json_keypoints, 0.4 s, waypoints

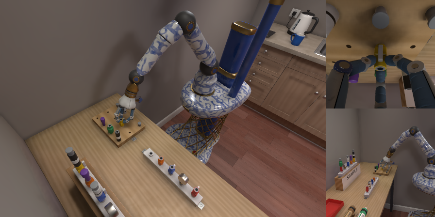R 617 -56 873, 45 7 -89, 29 93 22, 19, tips 0 -17 147, 14 9 147, -16 9 147. Base. Camera 833 536 1587, -45 -54 -71, -81 59 7
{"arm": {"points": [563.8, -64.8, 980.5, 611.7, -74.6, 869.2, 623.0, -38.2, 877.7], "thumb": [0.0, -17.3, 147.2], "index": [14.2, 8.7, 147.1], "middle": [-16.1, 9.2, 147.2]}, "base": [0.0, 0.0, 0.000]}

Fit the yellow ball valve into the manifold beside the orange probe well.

{"arm": {"points": [563.2, -59.8, 1013.9, 613.6, -61.6, 904.5, 620.0, -41.1, 909.3], "thumb": [0.0, 1.3, 137.4], "index": [-7.5, -4.1, 132.4], "middle": [5.5, -2.6, 133.6]}, "base": [-0.1, -0.2, 0.000]}
